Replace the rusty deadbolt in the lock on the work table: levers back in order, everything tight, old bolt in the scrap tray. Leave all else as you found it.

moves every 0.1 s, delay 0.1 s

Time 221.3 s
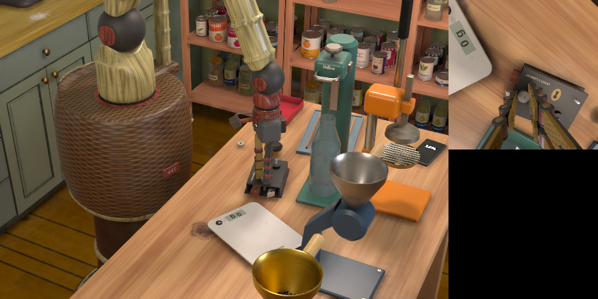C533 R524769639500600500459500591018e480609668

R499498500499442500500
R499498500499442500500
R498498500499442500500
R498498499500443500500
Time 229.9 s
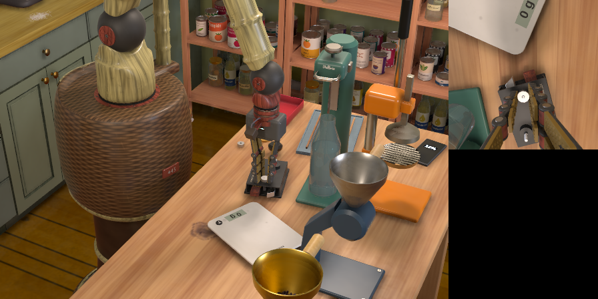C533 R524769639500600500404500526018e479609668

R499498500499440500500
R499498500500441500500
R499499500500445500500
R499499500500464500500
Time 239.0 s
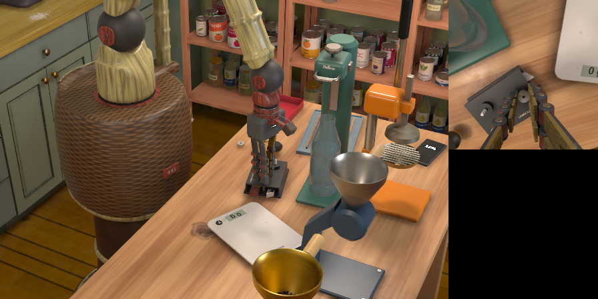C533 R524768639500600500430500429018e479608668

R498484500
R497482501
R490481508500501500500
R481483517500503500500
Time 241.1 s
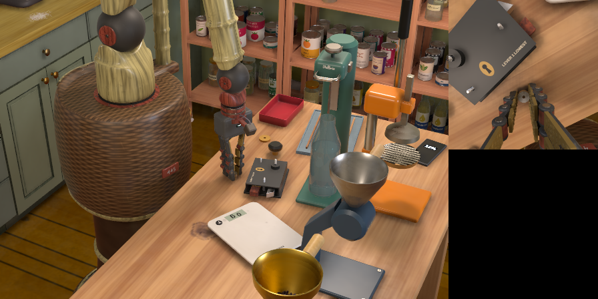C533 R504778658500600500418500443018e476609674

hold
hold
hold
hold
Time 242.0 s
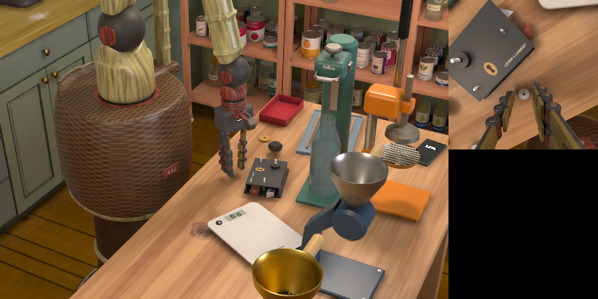C533 R505770658500600500414500449033e469602678

R527465491500530500540
R538478487501534500540
R543493485501535500540
R536506487501534500540
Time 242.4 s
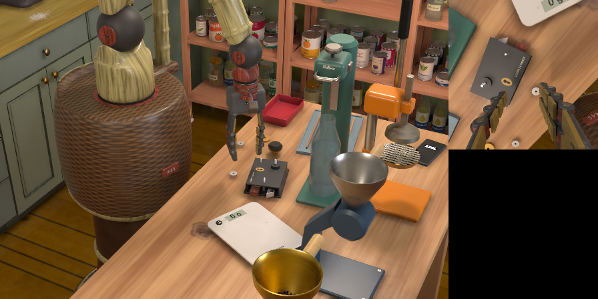C533 R517759654500600500401500489065e470601678

R524510491500529500539
R510507496500518499500
hold
hold
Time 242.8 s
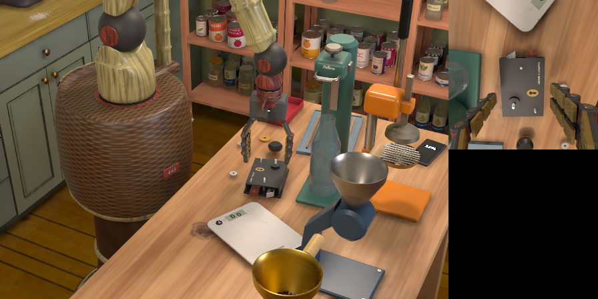C533 R526762650499600500403499523100e476604676

hold
R499510500
R499522500
R498527500
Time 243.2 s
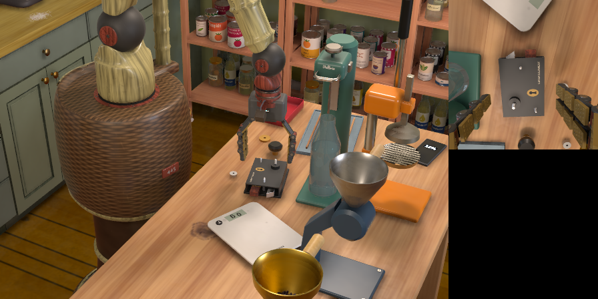C533 R526765650500600500403500523108e479607674

R500523499
R499517500
R497513501
hold
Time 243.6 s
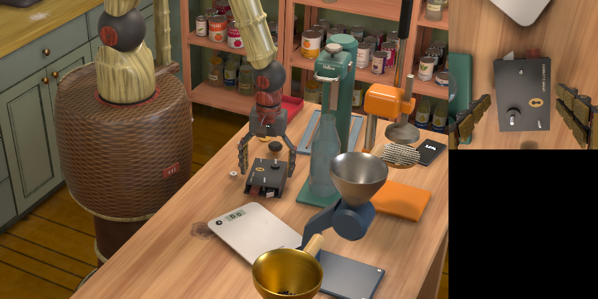C533 R526775650500600501403500523108e484612672

R499501500
hold
R499499500500500500476
hold
R499498500
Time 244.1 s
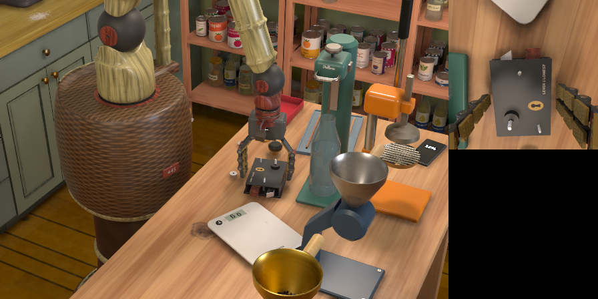C533 R526776650500600500403500523108e485612671

hold
hold
hold
hold
hold
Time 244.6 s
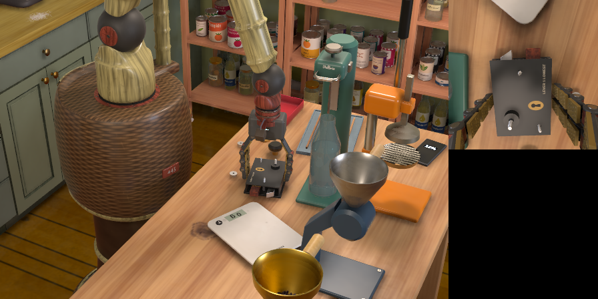C533 R526776650500600500403500523089e485612671

hold
hold
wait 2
R498490500
R498481500
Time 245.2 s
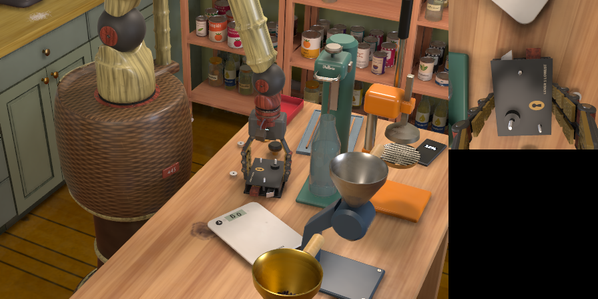C533 R526776650500600500403500523089e484612672

R499471500
R497468499500501500500
R490465496500502500500
R479467492500503500500
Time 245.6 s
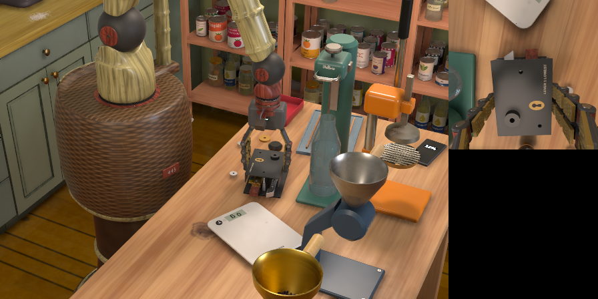C533 R525765650500600500403500523089e476604675

R463476486500505500500
R451487481500506500500
R445494478500507501500
R444498477500507501500
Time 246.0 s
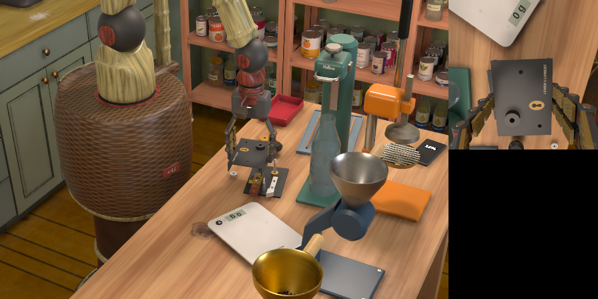C533 R510757644501600500405501530089e462598675

R447507479499508501500
R452516481499508501500
R464526487499507501500
R477532492500507501500
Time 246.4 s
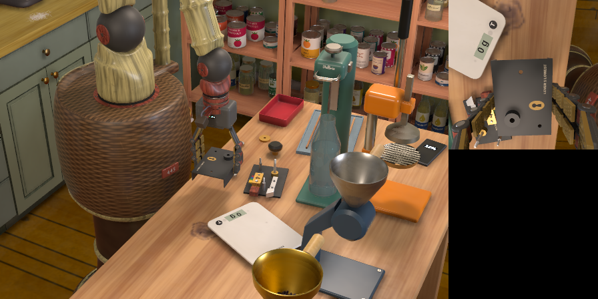C533 R490761636501600500408501540089e457600669

R489533497500506501500
R496529499500505501500
R499521500499503500500
R498514501
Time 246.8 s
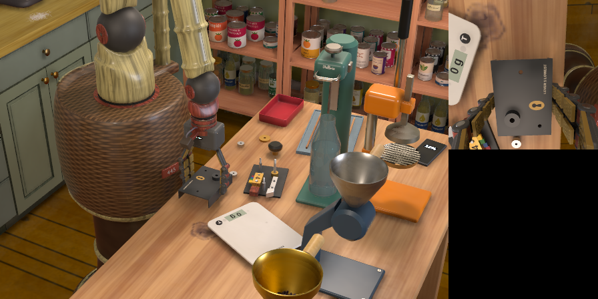C533 R486775634500600501412499547089e463608661

R498506500
hold
R499500500
hold
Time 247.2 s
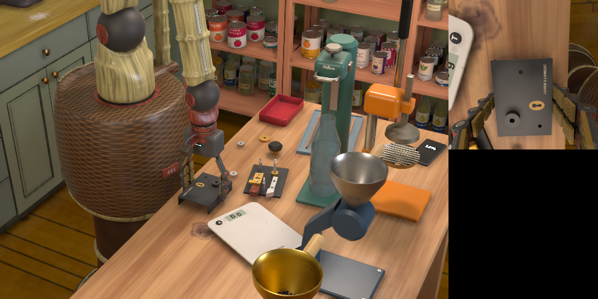C533 R486777634500600500412500548089e464609660

R499498500
hold
hold
hold
R499499500500500500519
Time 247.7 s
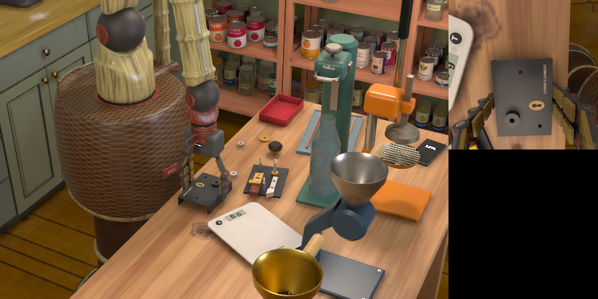C533 R486777634500600500412500548089e464609660

hold
hold
hold
hold
hold
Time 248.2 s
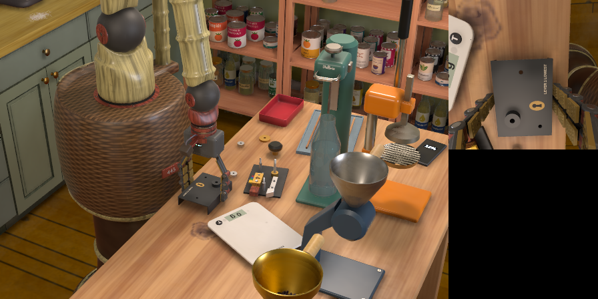C533 R486777634500600500412500548103e464609659

hold
hold
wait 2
R499494501
R500489501
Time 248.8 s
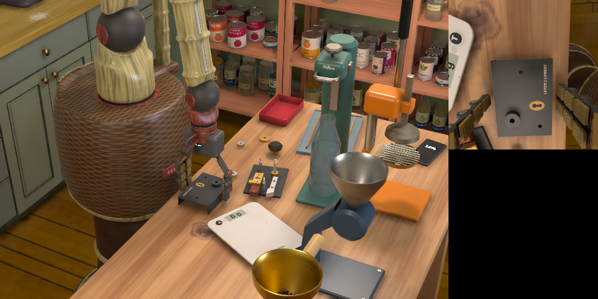C533 R486777634500600500412500548108e464608660

R500483500
R500480501500500500460
R504475502500498500460
R511472505500495500460
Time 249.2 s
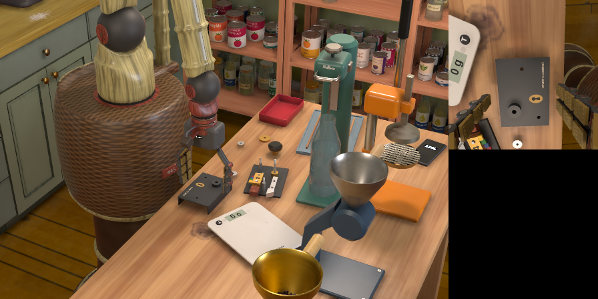C533 R487769635500600500412500547108e460603665

R526475509500492500500
R538482514501491500500
R546491517501490500460
R548497517501489499460
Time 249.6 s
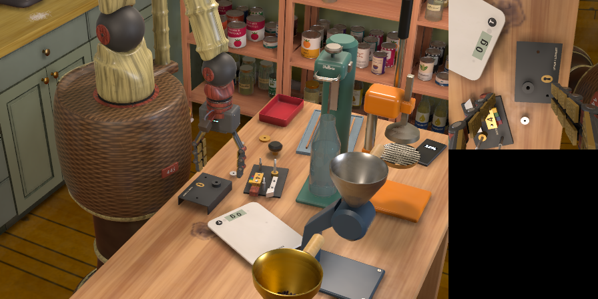C533 R500762639499600500407500536086e463600672

R547502518501489499460
R543506516501491499466
R529513511500494499500
R515518506
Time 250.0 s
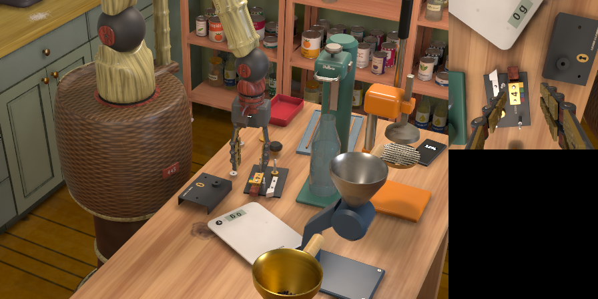C533 R518765646499600499403499524049e474604673

R504513502501499499500
hold
hold
hold
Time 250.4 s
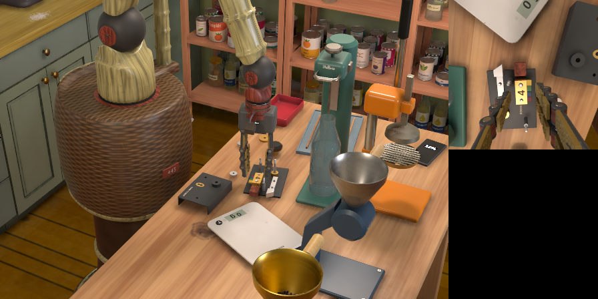C533 R519768646499600500403499523043e476606672

R499507500
R498515500
R498517500
R498511500
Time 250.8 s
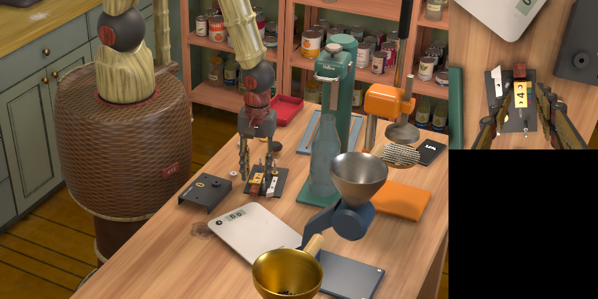C533 R519773646499600500403499523043e480610670

R499505500
hold
hold
R498498500500500500480
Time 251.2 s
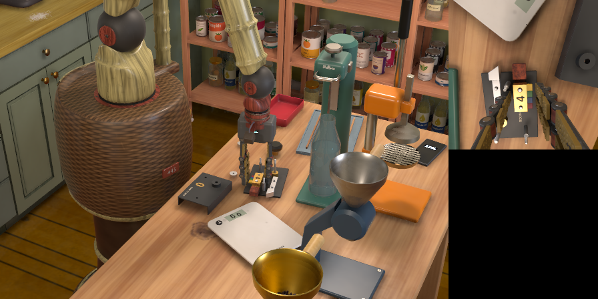C533 R519775646500600500403499523043e481611669

hold
hold
hold
hold
hold
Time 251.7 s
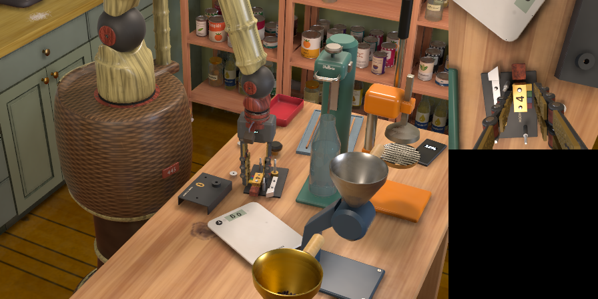C533 R519775646500600500403499523031e480611669

hold
hold
hold
hold
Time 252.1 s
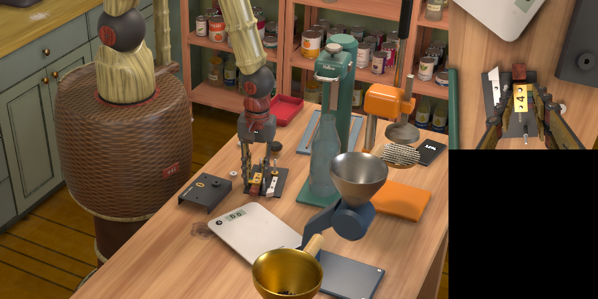C533 R519775646499600500403499523030e480611669

R499490500
R499481500
R499472500
R498470503
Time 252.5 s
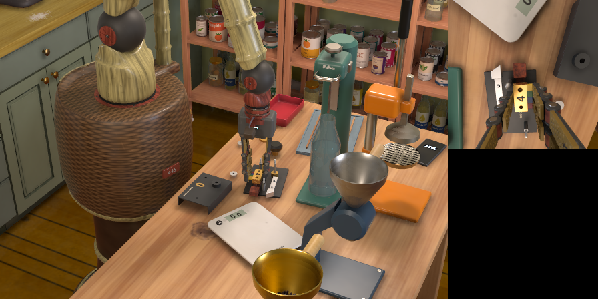C533 R519769646500600500403500523030e477607671

R495472513
R490479526500500500500
R486487541
R483494549
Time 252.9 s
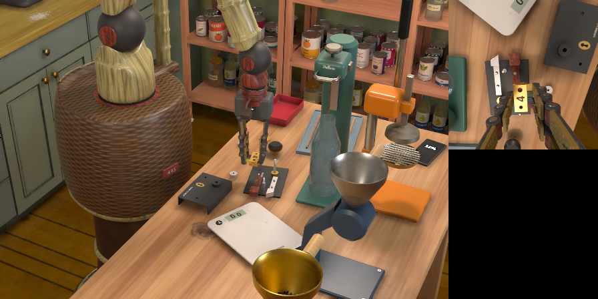C533 R516761656500600499403500523030e469600680

R482503551
R483511547
R486521536
R491528524
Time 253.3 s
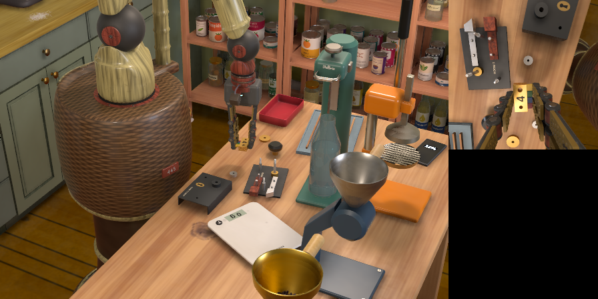C533 R509765674500600499403500523030e468600687

R495530513
R497527506
R498520502
R497513500
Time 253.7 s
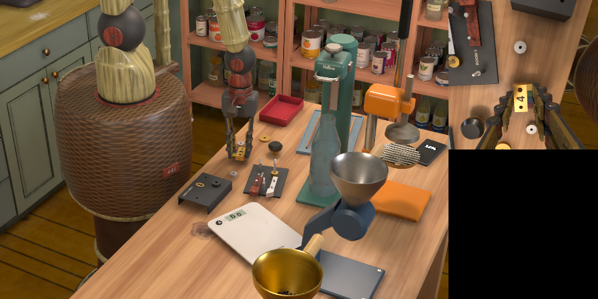C533 R508777678499600500403499523030e478607686

R498505500
hold
hold
R499498500
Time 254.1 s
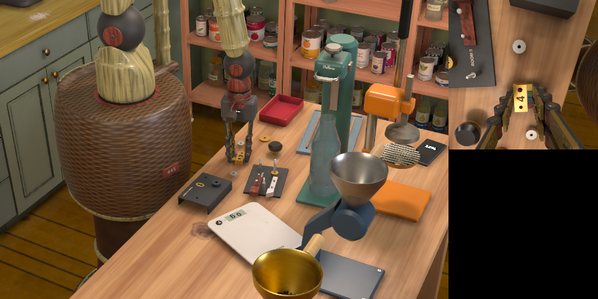C533 R508778678499600500403499523030e479608686

hold
hold
hold
R498499500500500500513
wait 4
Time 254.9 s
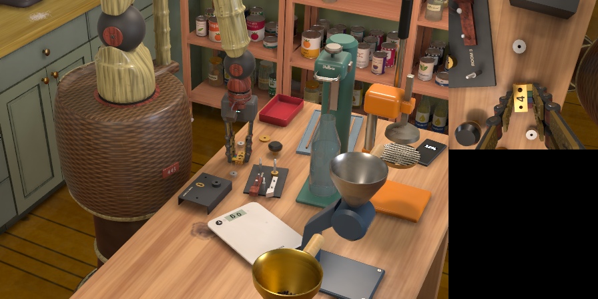C533 R508778678499600500403499523032e479608686

hold
hold
hold
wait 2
R500495500
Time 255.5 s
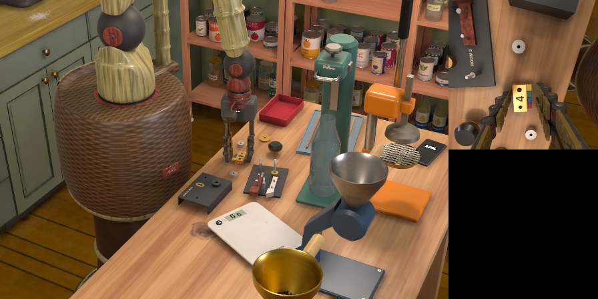C533 R508778678499600500403499523043e479608686

R500491500500500499500
R499486500
R498482499500500499489
R499475496
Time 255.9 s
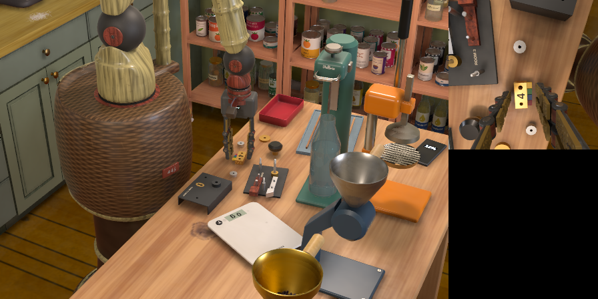C533 R508773678500600500403500523043e475605687

R501469490
R505469475
R507476461
R509486452
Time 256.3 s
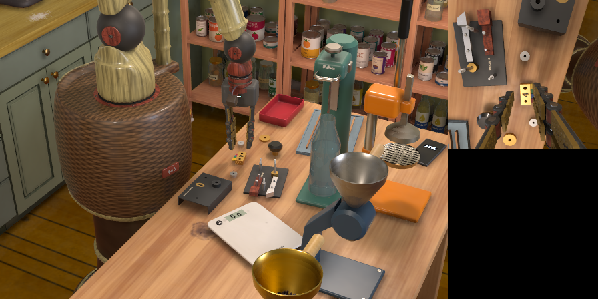C533 R510762669501600500403501523032e466599685

R510494448
R510499448
R510500448
R509505450
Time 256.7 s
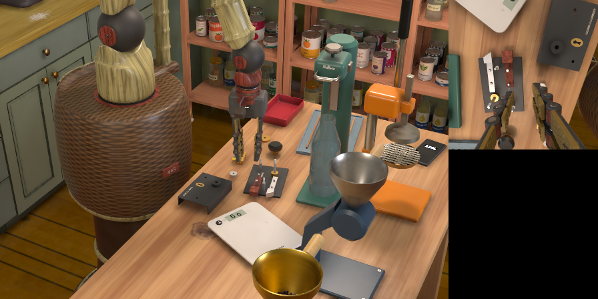C533 R515761648501600501403500523032e469601675

R508511455
R504520472
R501523488
R499517499
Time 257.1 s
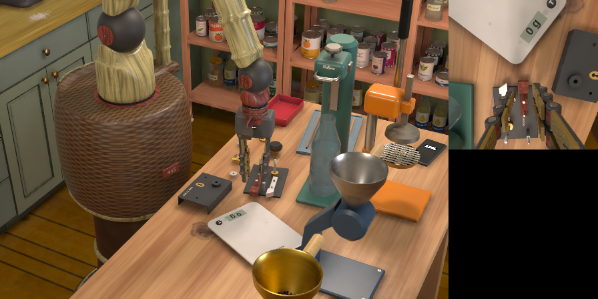C533 R517768636500600501403500523032e475607666

hold
hold
hold
R498507500
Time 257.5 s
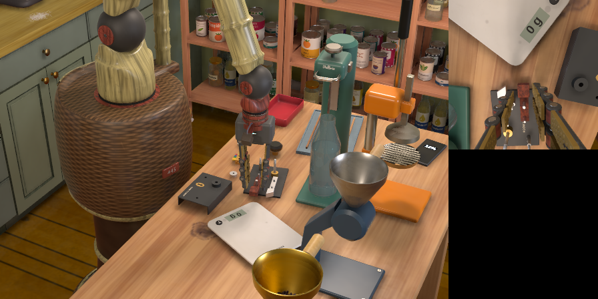C533 R517770636501600500403500523032e476608665

R498514500
R498516501
R499511500
R499504500
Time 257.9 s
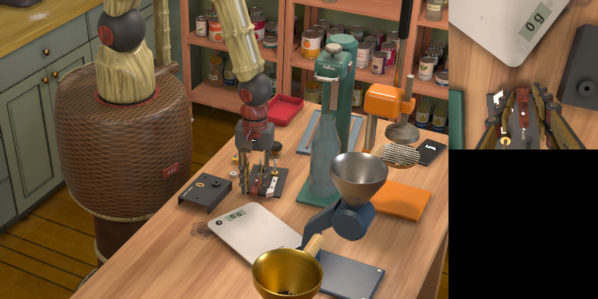C533 R517776636500600500403500523032e480612663

hold
hold
R499499500500500500481
R499499500
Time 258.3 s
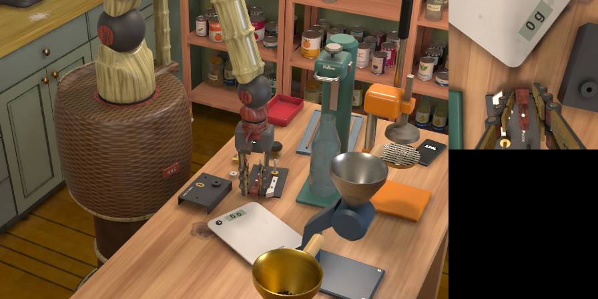C533 R517776636500600500403500523032e480612663

hold
hold
hold
hold
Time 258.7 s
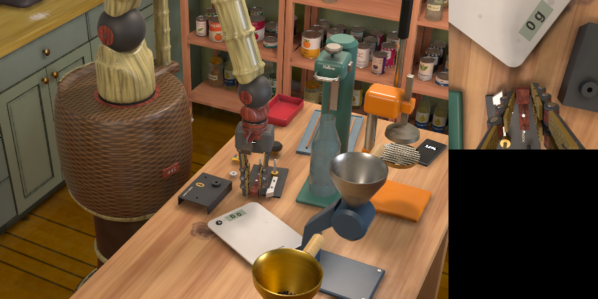C533 R517776636500600500403500523022e480612663

hold
hold
hold
hold
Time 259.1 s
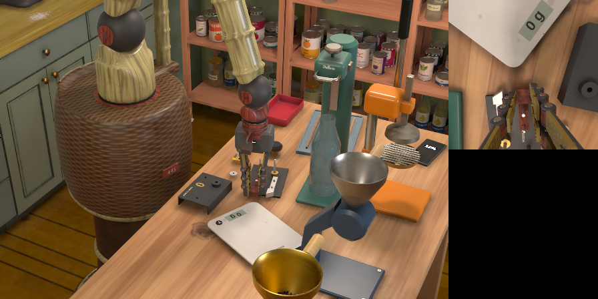C533 R517776636500600500403500523022e480612663

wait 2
R499493500
R499487500
R499481500
R499477500
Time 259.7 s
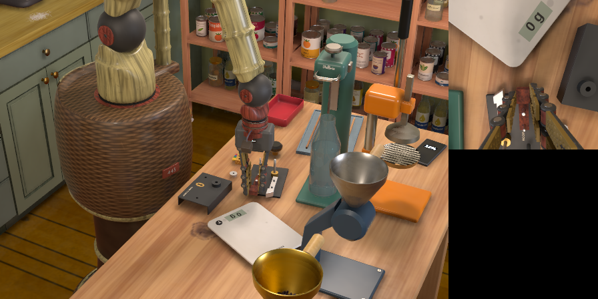C533 R517774636500600500403500523022e478610665

R499474500
R499471502
R502474514500501500500
R505481528500502500500
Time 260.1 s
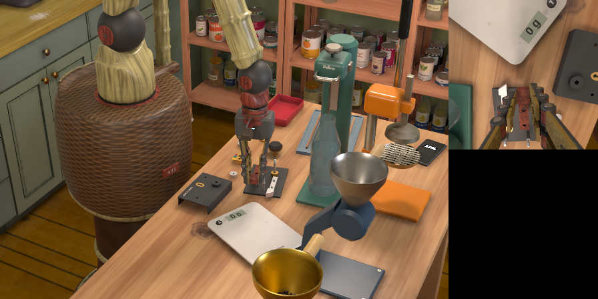C533 R517764637501600500403501523022e472604670

R507489544500502500500
R510494553501502500500
R511497558501503500500
R511499558502503499500
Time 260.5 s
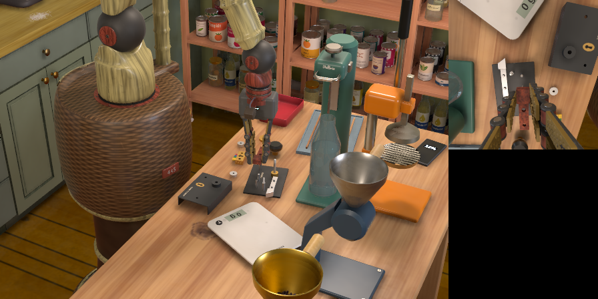C533 R521760655500600499404500526022e472601681

R510499557502503499500
R510499557502504499500
R511499558501504500500
R511499559501504500500
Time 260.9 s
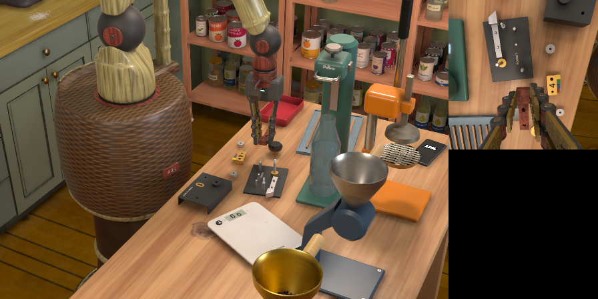C533 R526760678501600499405501531022e474600691

R511499558502504499500
R511499558502504499500
R511498558502504500500
R511498558502504500500
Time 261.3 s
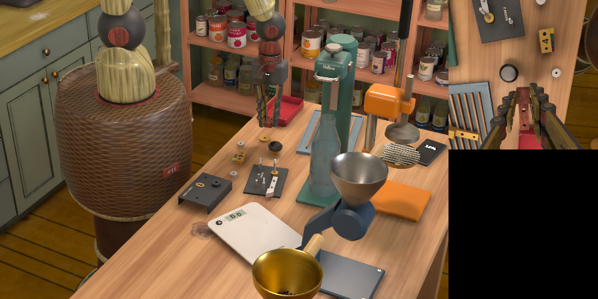C533 R531760701501600499407501537022e476601702

R511499558502503500500
R511499558501503499500
R511500557501503499500
R510503554502503500500
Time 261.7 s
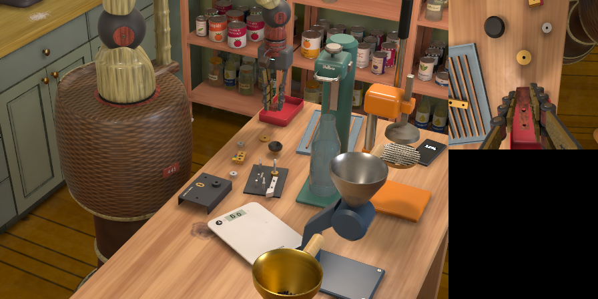C533 R536760725501600498409501541022e480603713

R508510542502503500500
R506514528502503500500
R502511514
R500503505501501499500
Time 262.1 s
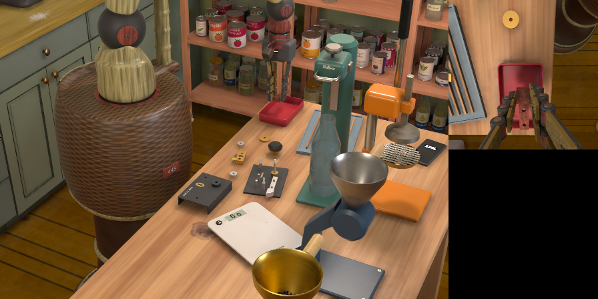C533 R539765740500600500410500545022e485608720

hold
R498498499
R499500499
R501508496
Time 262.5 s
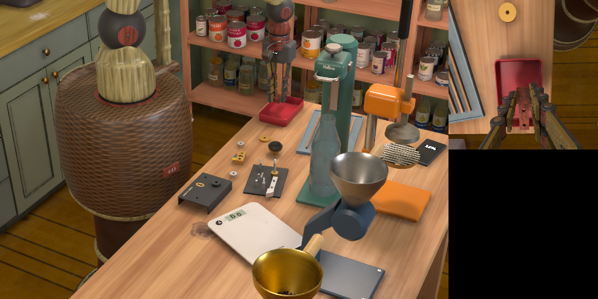C533 R539765740501600500411501545022e485608720

R501516493500501500500
R500522494
R500521498
R499516500
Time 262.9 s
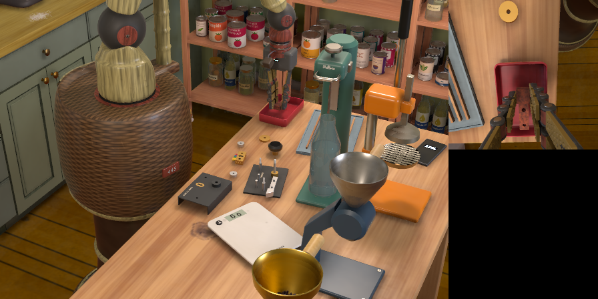C533 R540773738500600500411500546022e490613721

R498511500
R498504500
hold
hold
